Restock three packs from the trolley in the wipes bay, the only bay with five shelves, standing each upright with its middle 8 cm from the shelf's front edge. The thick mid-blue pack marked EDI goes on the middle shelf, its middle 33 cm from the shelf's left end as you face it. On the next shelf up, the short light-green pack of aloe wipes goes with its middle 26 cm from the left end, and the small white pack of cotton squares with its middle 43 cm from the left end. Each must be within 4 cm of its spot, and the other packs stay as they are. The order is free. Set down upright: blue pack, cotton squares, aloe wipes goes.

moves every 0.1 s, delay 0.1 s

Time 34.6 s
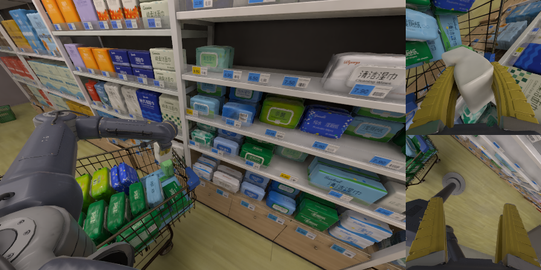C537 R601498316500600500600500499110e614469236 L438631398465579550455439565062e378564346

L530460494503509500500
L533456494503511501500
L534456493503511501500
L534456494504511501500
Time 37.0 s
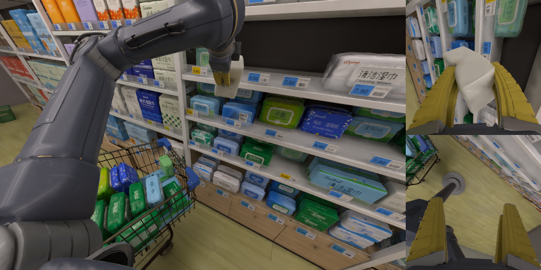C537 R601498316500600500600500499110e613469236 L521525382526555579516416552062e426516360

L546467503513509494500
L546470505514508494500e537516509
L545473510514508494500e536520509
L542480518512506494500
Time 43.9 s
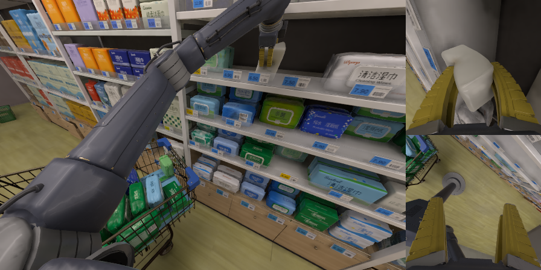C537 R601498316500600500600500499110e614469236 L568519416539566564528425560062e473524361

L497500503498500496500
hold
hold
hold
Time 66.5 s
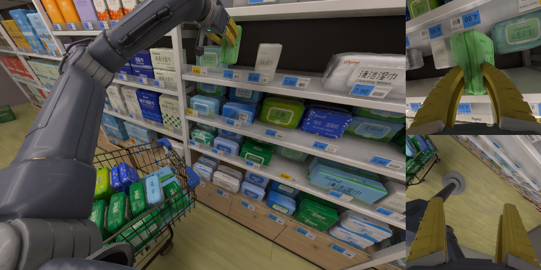C537 R601498316500600500600500499110e613469236 L524504414558539571425493565029e414522359

L516501531
L515501527
L513504523
L511507520e513504504
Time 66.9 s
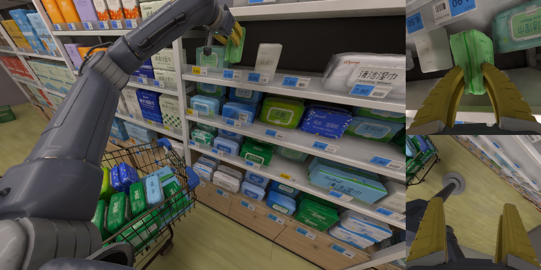C537 R601498316500600500600500499110e613469236 L531505426558538572425492565029e424525363

L508513515e506507503
L505518509
L502520504
L500518502501500499500
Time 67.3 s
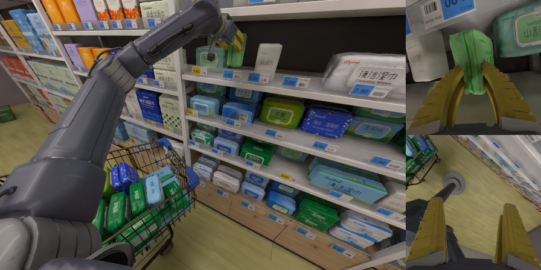C537 R601498316500600500600500499110e613469236 L535511431558538572425492565029e428528364

L500516501
L501514500
L500513499
L500512499
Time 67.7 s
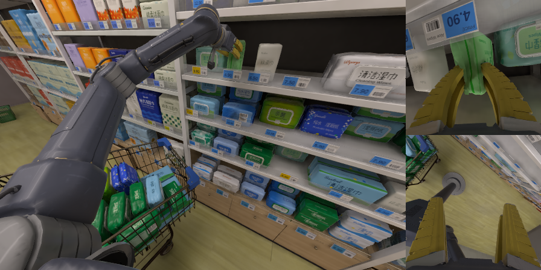C537 R601498316500600500600500499110e613469236 L535518432558537572425492565029e426532365

L499512500
L500511500
L500508499
L500504499
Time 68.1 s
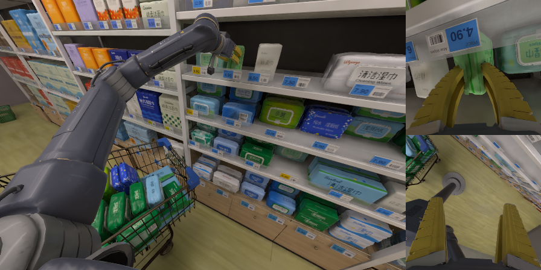C537 R601498316500600500600500499110e613469236 L535523432558537572425492565029e425535365

hold
hold
hold
hold
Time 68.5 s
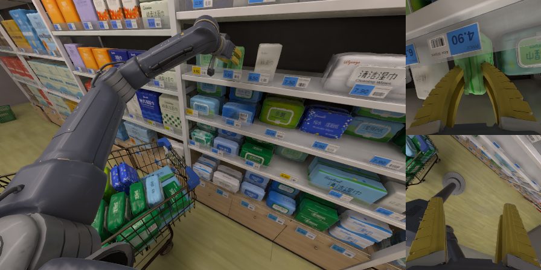C537 R601498316500600500600500499110e613469236 L535524432558537572425492565029e424536366

hold
L500499500500500500540
L500499500500500500540
L500499500500500500540
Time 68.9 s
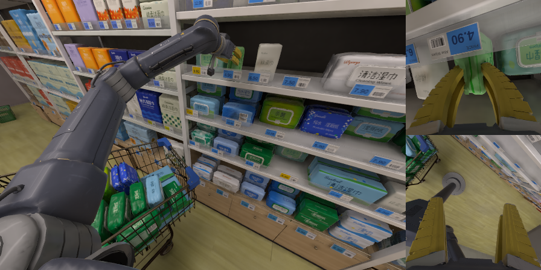C537 R601498316500600500600500499110e613469236 L535524432558538572425492565029e425536366

L500499500500500500540
L500500500501500500538
hold
hold
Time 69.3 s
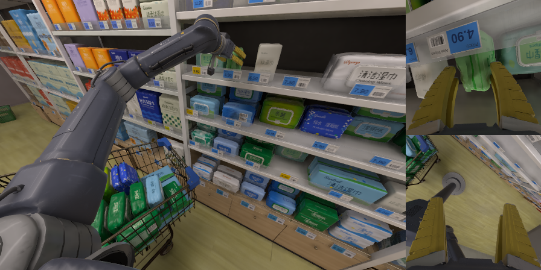C537 R601498316500600500600500499110e613469236 L535523432558537572425492565071e425536366

hold
hold
hold
hold
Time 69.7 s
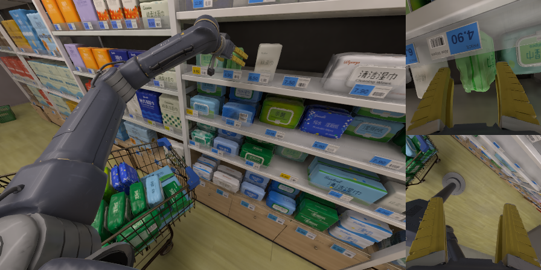C537 R601498316500600500600500499110e613469236 L535524432558537572425492565089e425536366

hold
L498499498
L494496493
L489492487
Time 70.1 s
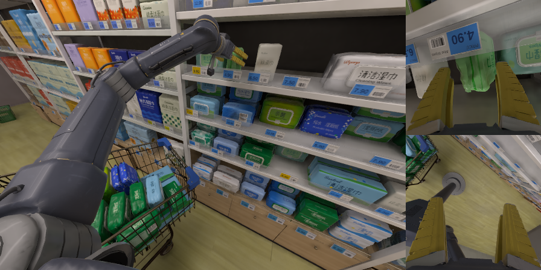C537 R601498316500600500600500499110e613469236 L534523431558537572425492565089e424536365

L487490484
L485490482499500500503
L482489477498500501500
L477485471497500502512
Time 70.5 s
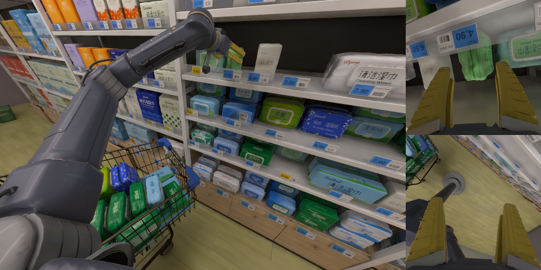C537 R601498316500600500600500499110e613469236 L529520424558538572425492565089e419534364

L473482465495500503500e475478487
L471482464493500503515
L473484466493500503500
L477487471494500503500
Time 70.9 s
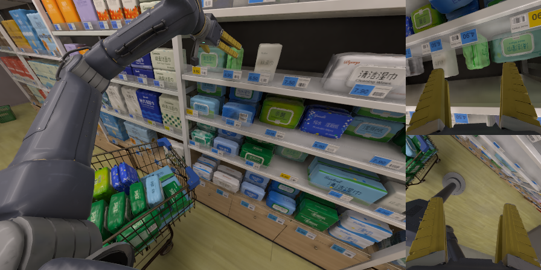C537 R601498316500600500600500499110e614469236 L517513411557544569425494565107e409527359

L483491478496500503500
L489494486497500502500
L495497494
L498499499
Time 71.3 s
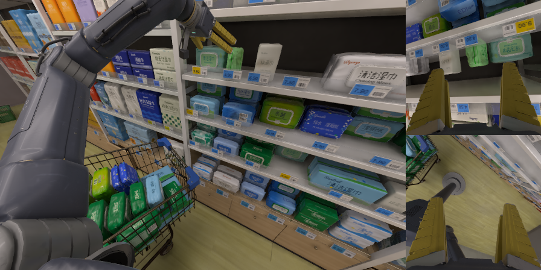C537 R601498316500600500600500499110e614469236 L511509403555549567425495566107e403522355

hold
hold
L500500500
hold
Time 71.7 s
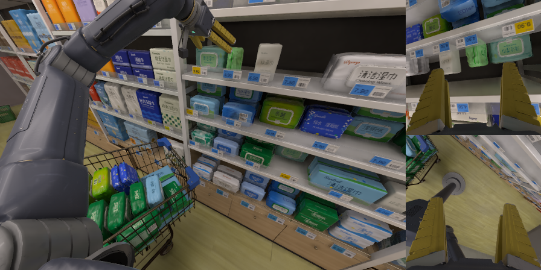C537 R601498316500600500600500499110e614469236 L511509403555550567425495566107e403521355

hold
hold
hold
hold
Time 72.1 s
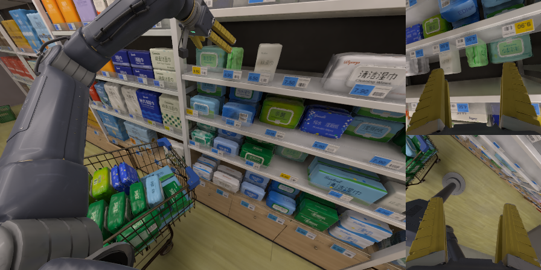C537 R601498316500600500600500499110e613469236 L511509403555550567425495566107e403521355

done
